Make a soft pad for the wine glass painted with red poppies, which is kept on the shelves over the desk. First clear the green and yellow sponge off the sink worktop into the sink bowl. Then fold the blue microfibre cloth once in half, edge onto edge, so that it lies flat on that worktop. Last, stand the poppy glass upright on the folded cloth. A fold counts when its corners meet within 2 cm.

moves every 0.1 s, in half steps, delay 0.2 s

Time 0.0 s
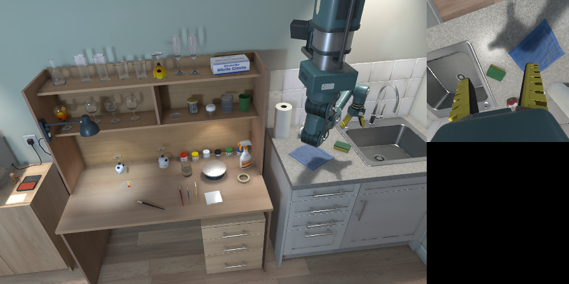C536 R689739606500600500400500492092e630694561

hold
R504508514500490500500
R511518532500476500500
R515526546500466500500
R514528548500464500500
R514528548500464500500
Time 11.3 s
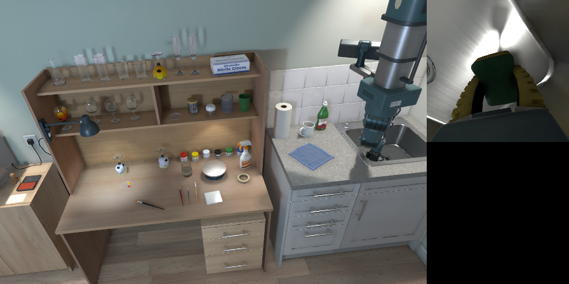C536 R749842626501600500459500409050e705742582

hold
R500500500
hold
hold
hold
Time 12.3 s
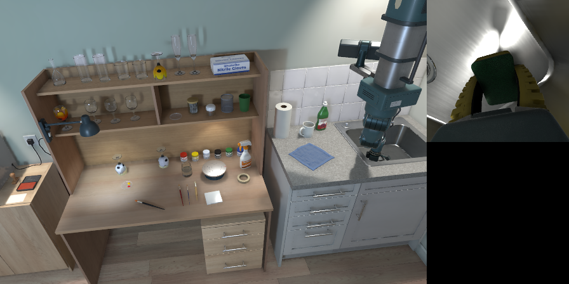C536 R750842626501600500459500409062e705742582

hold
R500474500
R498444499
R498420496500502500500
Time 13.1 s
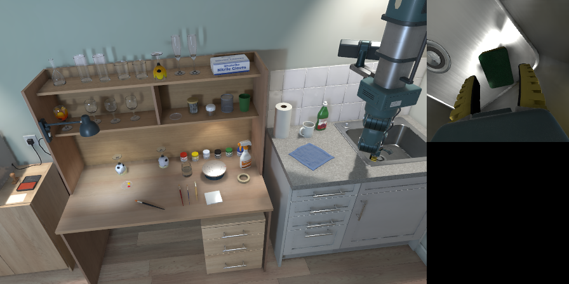C536 R749826626501600500458501409076e701742575

R478400499499506502500
R459408499499508502500
R441418498499508502500
R421438496499510502500
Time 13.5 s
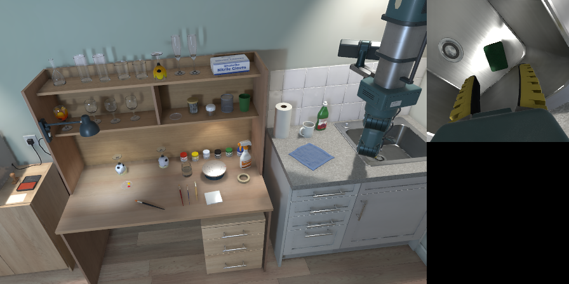C536 R746804626501600501455501411076e697738569

R407456496499512502500
R398474496496512502500
R397484498498512503500
R395490497499512502500
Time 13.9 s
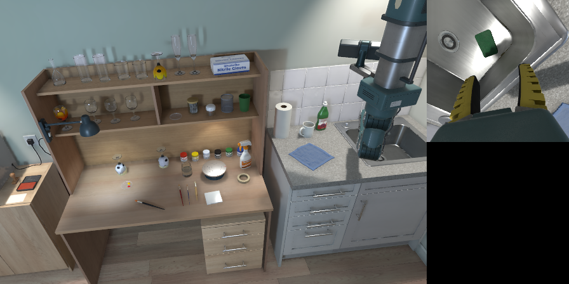C536 R734791625501600501450501414076e689737562

R394494496499512502500
R393492497499516502500
R395486497501520503500
R396478495501524503500
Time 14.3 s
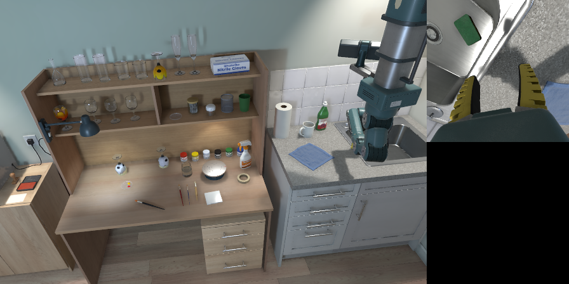C536 R709787625501600500441501419076e683738555

R397474493499526502500
R399472494499528502500
R405474493501528503500
R417480491500524504500
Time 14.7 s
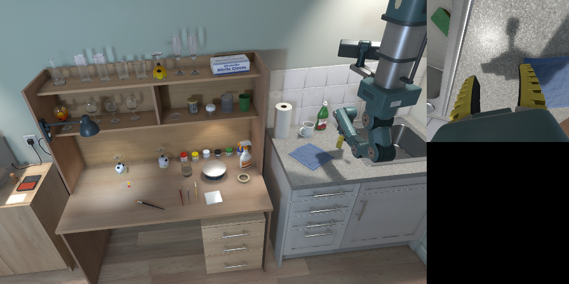C536 R690783624501600500430501428076e680737550

R432486493498518503500
R460492497499510502500
hold
hold
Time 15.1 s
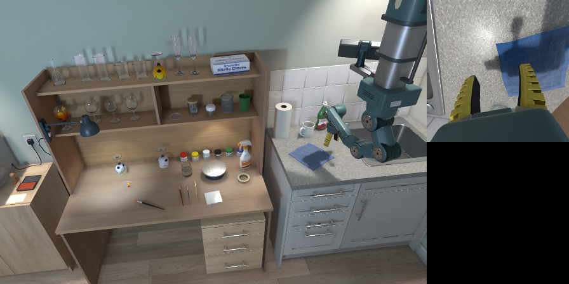C536 R669778622500600500418500443076e678736549

hold
R491518511500500500465
R483536525
R478544529
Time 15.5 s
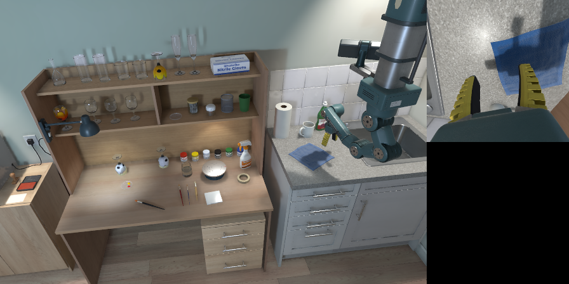C536 R668777622500600500417500445076e678736549

R479546527
R481550524
R486552520
R491550511
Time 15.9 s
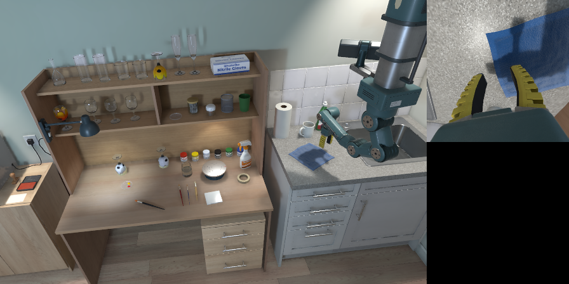C536 R664786627500600500417500445045e676738554

R497542505
R498530503
R499520502
R500512500
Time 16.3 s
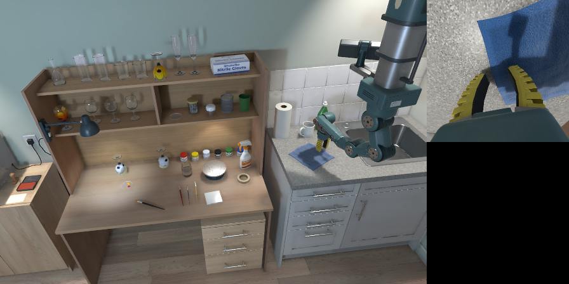C536 R661796630500600500417500445042e675740557

hold
R501502498499500502500
hold
hold
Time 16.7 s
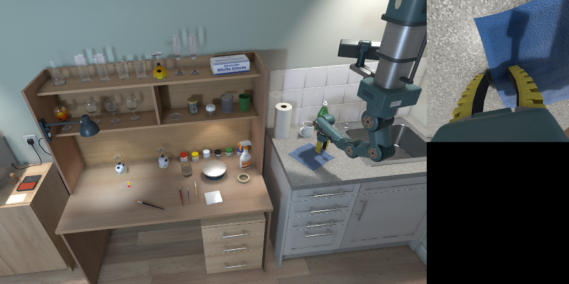C536 R661799630500600500417500445042e675741556

hold
R501504498
R501506498
hold
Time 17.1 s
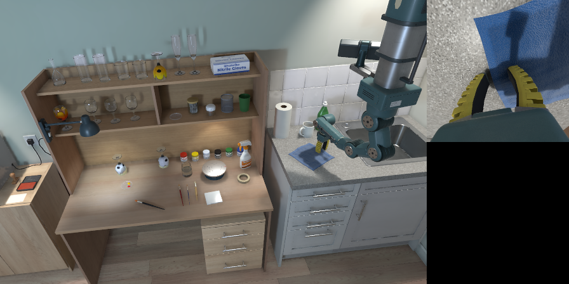C536 R661799630499600500417499445042e675741557

hold
hold
R501506498501500498460
R501506498501500498460
R503506499499500497460
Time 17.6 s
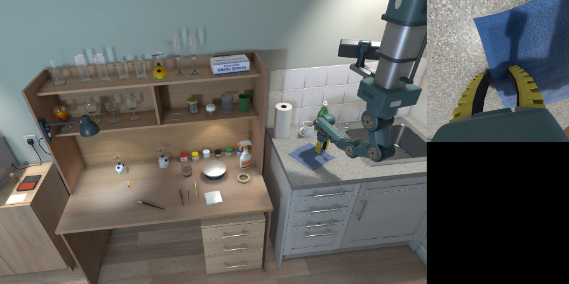C536 R661799630499600500417499445042e675741557

hold
hold
R501504498
R501506498
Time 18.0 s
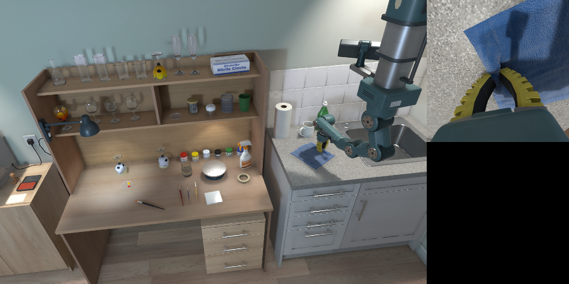C536 R661800631499600500417499445006e675741557

hold
hold
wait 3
R492478493502500497500
R485456486505500491500
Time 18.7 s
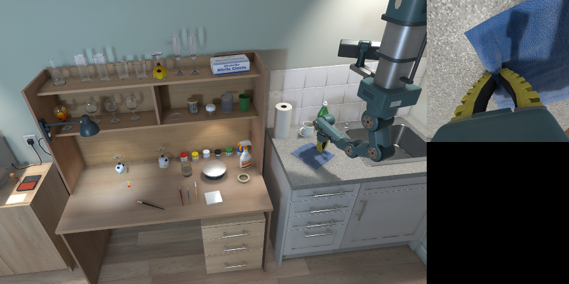C536 R661800631500600500417500445003e675741557

R474446480508500486500
R468448476510500483500
R459458471513500482500
R455472467515500479500
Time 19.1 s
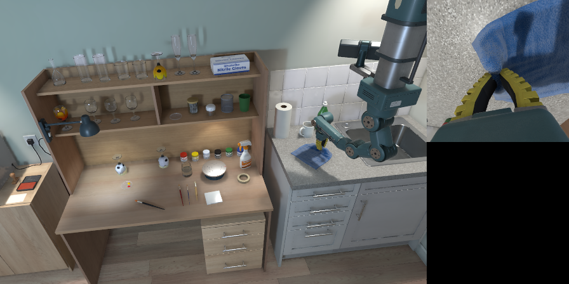C536 R658792628505600504417507445002e674740554

R451490464515500474500
R449506465515500474500
R450522466513500478500
R453532465512500479500
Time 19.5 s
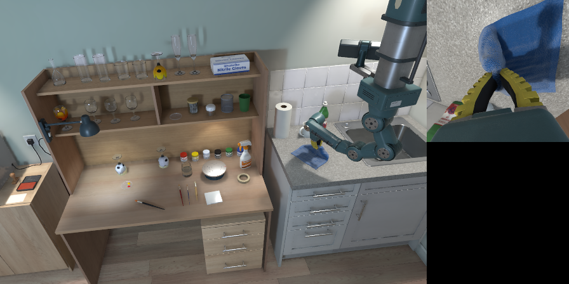C536 R649786621521597515420526446002e673740549

R452534467513500482500
R452530467512500484500
R455520469510498487500
R462512473506498490500
